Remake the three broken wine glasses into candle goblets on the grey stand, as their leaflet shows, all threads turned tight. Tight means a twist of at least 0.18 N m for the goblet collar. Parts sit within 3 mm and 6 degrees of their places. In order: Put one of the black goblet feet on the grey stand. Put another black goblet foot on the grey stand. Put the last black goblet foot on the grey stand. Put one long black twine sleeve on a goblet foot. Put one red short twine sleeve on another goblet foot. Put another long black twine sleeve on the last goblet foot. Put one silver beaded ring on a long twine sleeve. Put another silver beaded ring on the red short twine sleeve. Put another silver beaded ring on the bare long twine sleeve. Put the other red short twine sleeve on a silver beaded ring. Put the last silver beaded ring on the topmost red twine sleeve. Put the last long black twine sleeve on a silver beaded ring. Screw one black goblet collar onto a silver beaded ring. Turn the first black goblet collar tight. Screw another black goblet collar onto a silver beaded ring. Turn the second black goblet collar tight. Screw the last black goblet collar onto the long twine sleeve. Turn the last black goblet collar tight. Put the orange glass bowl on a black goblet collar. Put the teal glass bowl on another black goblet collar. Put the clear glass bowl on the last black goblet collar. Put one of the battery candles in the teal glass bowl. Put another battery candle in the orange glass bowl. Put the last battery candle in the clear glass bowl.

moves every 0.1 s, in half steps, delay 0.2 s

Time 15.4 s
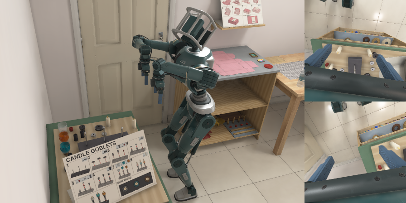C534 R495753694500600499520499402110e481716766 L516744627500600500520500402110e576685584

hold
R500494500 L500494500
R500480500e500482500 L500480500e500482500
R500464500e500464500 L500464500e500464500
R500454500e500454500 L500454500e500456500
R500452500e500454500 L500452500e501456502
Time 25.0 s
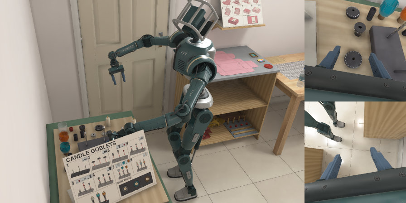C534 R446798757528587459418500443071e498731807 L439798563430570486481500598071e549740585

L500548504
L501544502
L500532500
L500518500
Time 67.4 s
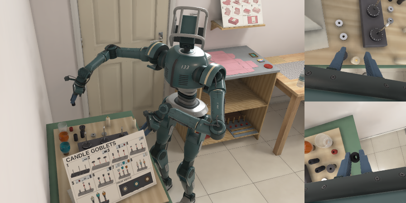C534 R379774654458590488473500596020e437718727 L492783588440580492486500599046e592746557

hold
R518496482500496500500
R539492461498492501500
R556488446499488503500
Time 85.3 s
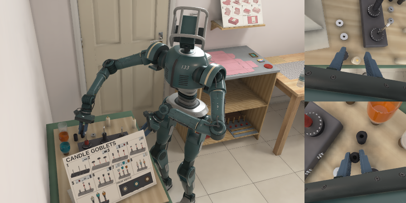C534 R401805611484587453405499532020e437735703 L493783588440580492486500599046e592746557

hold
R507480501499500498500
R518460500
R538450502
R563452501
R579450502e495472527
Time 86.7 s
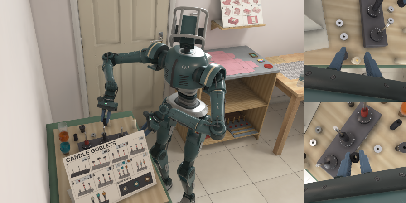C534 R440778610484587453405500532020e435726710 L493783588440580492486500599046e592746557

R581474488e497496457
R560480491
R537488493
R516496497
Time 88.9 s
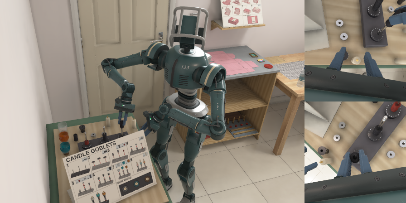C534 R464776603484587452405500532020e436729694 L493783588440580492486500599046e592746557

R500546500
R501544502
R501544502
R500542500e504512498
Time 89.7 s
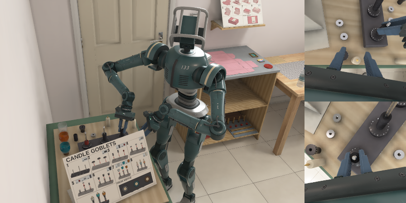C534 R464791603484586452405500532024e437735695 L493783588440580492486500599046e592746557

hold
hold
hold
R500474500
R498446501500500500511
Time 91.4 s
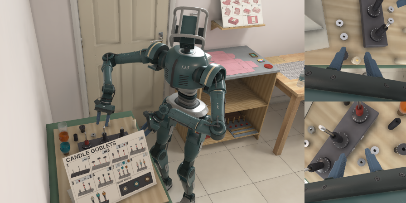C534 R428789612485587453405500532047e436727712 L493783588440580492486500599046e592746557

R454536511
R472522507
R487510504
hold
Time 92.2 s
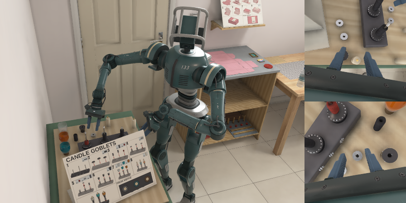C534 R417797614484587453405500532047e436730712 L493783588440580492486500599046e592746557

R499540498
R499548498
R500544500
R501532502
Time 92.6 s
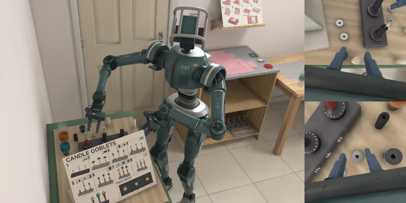C534 R417804614485587453405500531047e437733710 L493783588440580492486500599046e592746557

R501520502
R500508500
hold
hold
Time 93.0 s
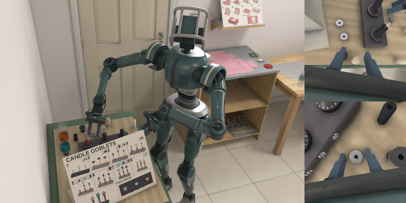C534 R417809614485587453405500531047e437735710 L493783588440580492486500599046e592746557

R500500500500500500474
hold
hold
hold
hold
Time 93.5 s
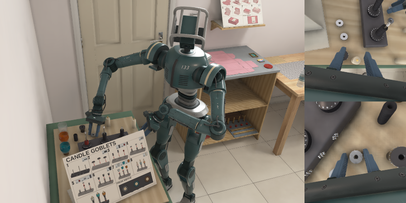C534 R417809614485587453405500531034e437735710 L493783588440580492486500599046e592746557

hold
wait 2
R504476498500498500500
R511452495501494502500
R523432487501484502500e492468506
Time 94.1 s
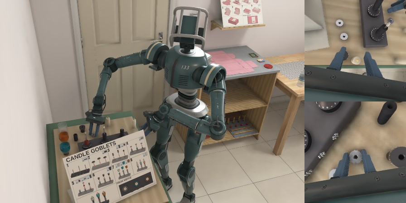C534 R417809614485587453405500531030e437735710 L493783588440580492486500599046e592746557

R534422479500474500500
R541416474499468498500
R542416471499468498500
R544416468500468500500
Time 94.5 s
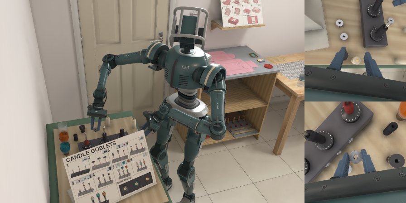C534 R423793611491587451401499517030e436729711 L493783588440580492486500599046e592746557

R545420465500468500500
R542428462499472498500
R536438463501476497500
R526456472500482500500
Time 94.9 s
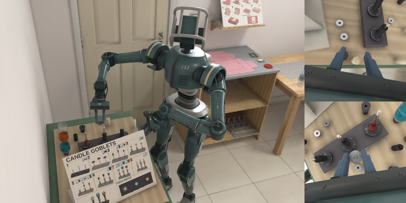C534 R433775604503586450400499493030e434724707 L493783588440580492486500599046e592746557

R517472481500488500500
R509488491
R501496497500498500500
hold
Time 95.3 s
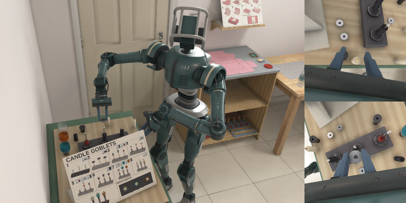C534 R438766599509587451402500481030e434721701 L493783588440580492486500599046e592746557

R500500500
R501502497
R503504483
R505508469
R505512469
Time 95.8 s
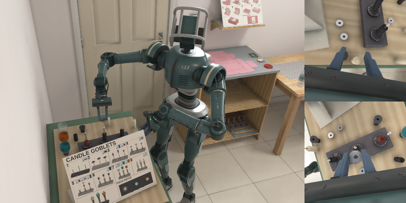C534 R438766598510587451402500480030e434721700 L493783588440580492486500599046e592746557

R505514478
R502514490
R499514498
R500518500e500500500
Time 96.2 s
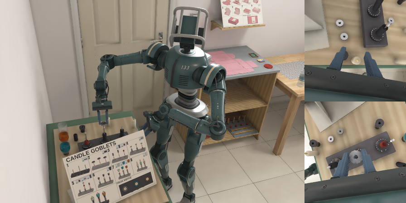C534 R439769592510587451402500480030e434722694 L493783588440580492486500599046e592746557

R500518500
R500510500
hold
hold
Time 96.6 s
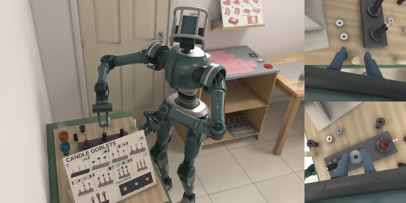C534 R439773592510587451402500480030e435723694 L493783588440580492486500599046e592746557

hold
R500524500
R500546500
R500554500
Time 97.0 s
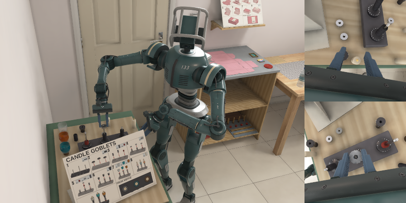C534 R439773592510587451402500480030e435723694 L493783588440580492486500599046e592746557

R500548500
R500532500
R500516500500500500515
hold
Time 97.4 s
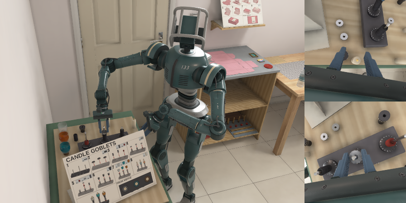C534 R439784592510587451402500480030e436728694 L493783588440580492486500599046e592746557

hold
hold
hold
hold
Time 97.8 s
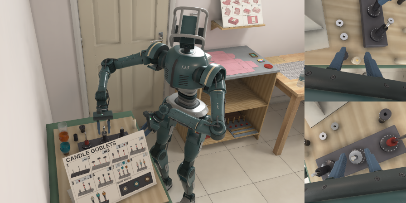C534 R439785592510587451402500480045e436729693 L493783588440580492486500599046e592746557

R498474501
R498446501
R499432503500498500500
R501438506500494500500
R498468514500486500500
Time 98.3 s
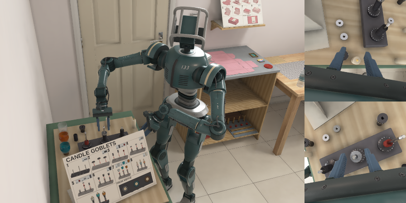C534 R439776592510587451402500480045e435725694 L493783588440580492486500599046e592746557

R493504523500478500500
R492526530500472500500
R492528535500468500500
R493530537500466500500
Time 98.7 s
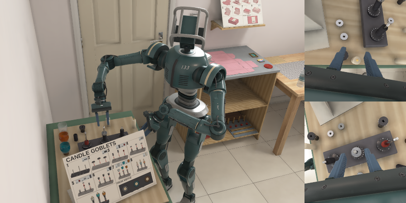C534 R438773596515587452405499468045e435724697 L493783588440580492486500599046e592746557

R493532537499466498500
R494534538501466497500
R493534537500466500500
R495534536500466500500
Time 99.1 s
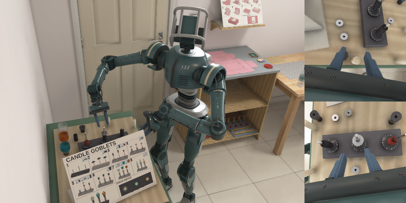C534 R437780604527586458416500445045e435727701 L493783588440580492486500599046e592746557

R497536535500466500500
R499538534500464500500
R499538534500466500500
R499536529500468500500
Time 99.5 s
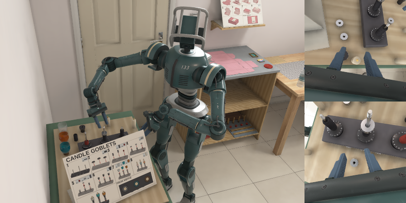C534 R435788612537586466433499425045e436730702 L493783588440580492486500599046e592746557

R500532524500472500500
R502524519502480499500
R502514513503488501500
R500506504501494502500
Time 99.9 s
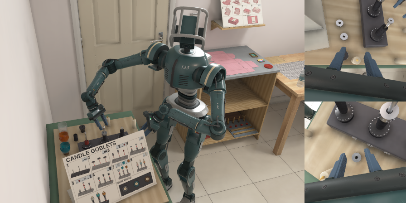C534 R435796618545586476453500412045e436733701 L493783588440580492486500599046e592746557

hold
R500500500
hold
R500504500
R497522499
R497542499
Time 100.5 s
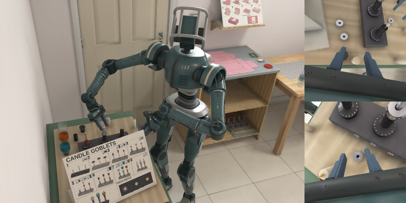C534 R436797619545587478456500410045e437734700 L493783588440580492486500599046e592746557

R499552498
R499548498
R500534500
R500518500
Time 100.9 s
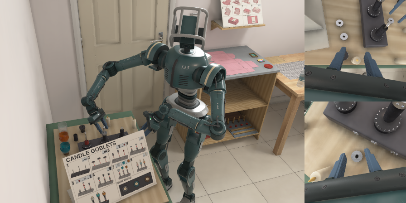C534 R435804619545587478456500410045e438737698 L493783588440580492486500599046e592746557

R500508500
Re498492501
hold
R498500501500500500476
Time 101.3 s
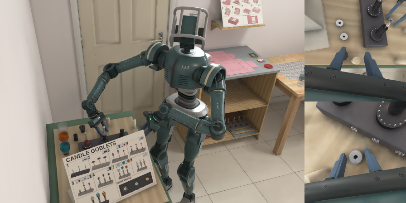C534 R435809619545587478456500410045e439739697 L493783588440580492486500599046e592746557

R500500500
hold
hold
hold
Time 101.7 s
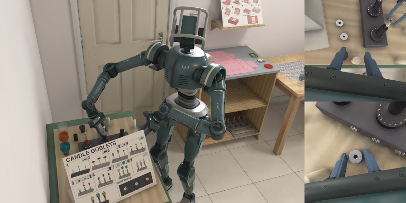C534 R435809619545587478455500410036e438738697 L493783588440580492486500599046e592746557

hold
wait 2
R496478497500502500500
R491456491500506500500
R483440477500516500500
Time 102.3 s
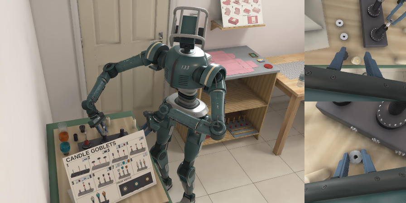C534 R435809619545587478455500411030e438738697 L493783588440580492486500599046e592746557

R473434466500526500500
R465430459500530500500
R462430454500532500500
R462432447500534500500
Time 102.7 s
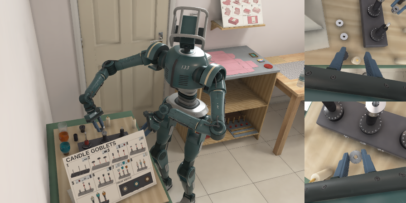C534 R429794612540587470441500420030e436732696 L493783588440580492486500599046e592746557

R461434446500532500500
R458438445500532500500
R457442443498532501500
R460450444499530503500
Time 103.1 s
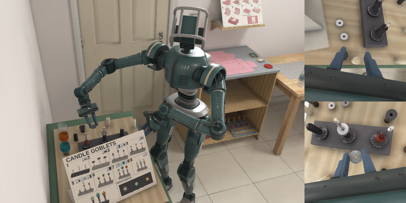C534 R422780602533587462425500434030e436728691 L493783588440580492486500599046e592746557

R462460449501526502500
R472472460500520500500
R483484475500512500500
R490492489498506501500
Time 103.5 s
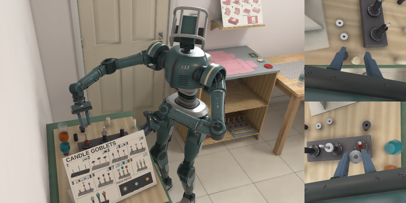C534 R413770589524587456412501453030e438722678 L493783588440580492486500599046e592746557

hold
hold
hold
hold
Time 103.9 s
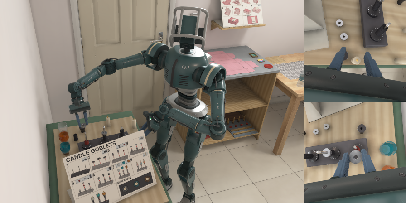C534 R412769588522586455410500456030e438721677 L493783588440580492486500599046e592746557

R509504482
R518508467
R516514468
R508516480501500502500
R503516492
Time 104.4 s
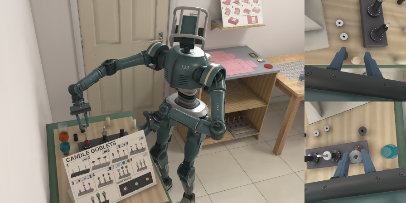C534 R414770584523586455411500455030e440721674 L493783588440580492486500599046e592746557

R501514497
R500516500
R500518500
hold
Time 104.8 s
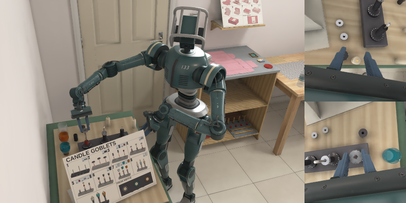C534 R415773582522587455411500455030e441723671 L493783588440580492486500599046e592746557

hold
hold
R500518500
R500538500
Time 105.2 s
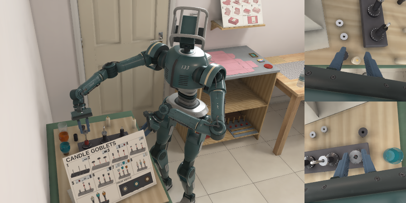C534 R415775582522587455410500455030e441724671 L493783588440580492486500599046e592746557

R502546499
R500544500
R500544500
R500542500
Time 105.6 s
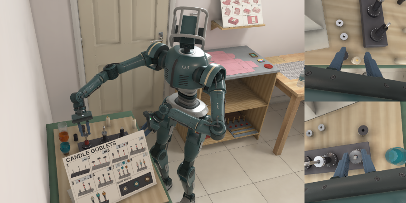C534 R415782582522587455410500455030e442727670 L493783588440580492486500599046e592746557

R500528500
R500514500500500500515
hold
hold
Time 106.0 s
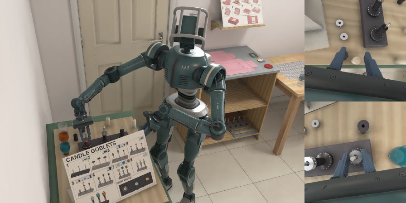C534 R415790582522587455410500455030e444731668 L493783588440580492486500599046e592746557

hold
hold
hold
R500480500 L483512488
R500458500 L465526473499500498500
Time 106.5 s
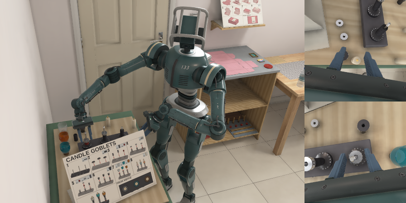C534 R415791581522587455410500455045e444731667 L493783588440580492486500599046e592746557

R498440501 L451538462500496491500
R498432501500500500493 L444542453502492486500
R500440500499498498500 L445542455504492485500
R502454499499496498500 L452538461503494488500
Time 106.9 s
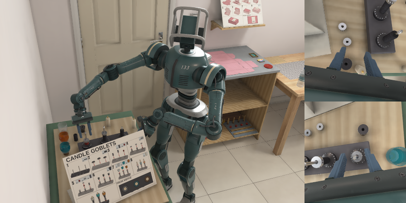C534 R415781582522587455410499455044e442727670 L484789581444583491484500599046e587747558

R502474499502498499500 L464528471501496493500
R500492500502502499500 L477518480
L489508490
R500500500500502500500
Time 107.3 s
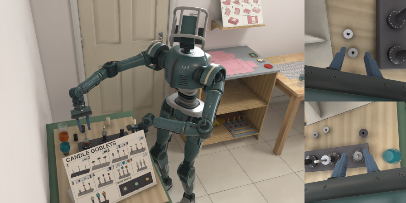C534 R415772582523587456411500454038e441723670 L475796573451587491481500598046e576747561

hold
hold
L502524504
L501548506
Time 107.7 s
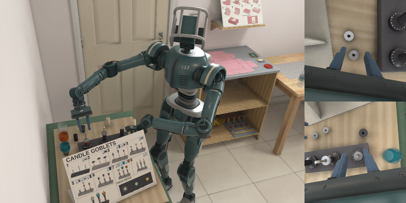C534 R415772582523587455410500456038e441723671 L474797573451587490481500598046e575747561

L500556504
L501550502
L502534499
L500520500
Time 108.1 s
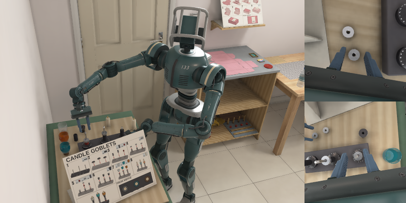C534 R415772582523587455410500456038e441723671 L474807573451587490481500598046e575752564

hold
L500502500
L502500499500500500475
hold
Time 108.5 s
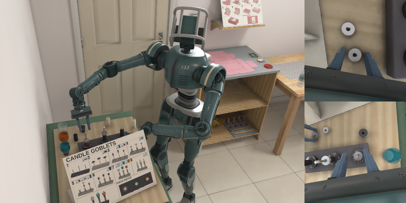C534 R415772582523587455410500456038e441723671 L474810573451587490481500598046e575753565

L500500500
hold
hold
hold
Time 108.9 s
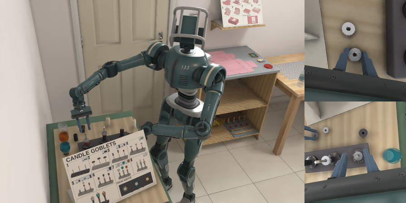C534 R415772582523587455410500456038e441723671 L474810573451587490481500598030e575753565

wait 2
L500478504
L502456513500502500500
R500500500 L503442530500506500500e498476486
L505438547500512500500
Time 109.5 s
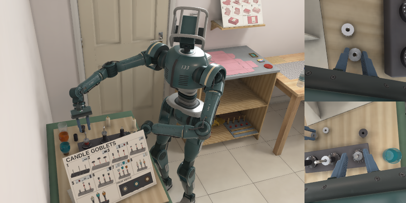C534 R415772582523587455410500456038e441723671 L474805575451587491481500598030e575751564

L502430559500516500500
L497430563500520500500
L493430568500522500500
L487434566500520500500
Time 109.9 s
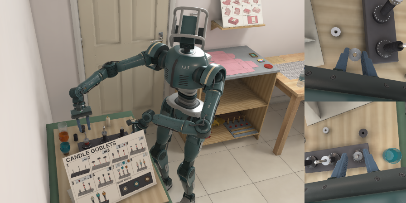C534 R415773582523587455410500456038e441723670 L475792585450586495490500600030e574747562

L482442564500516500500
L480452556502512499500
L482468542
L486480527500502500500
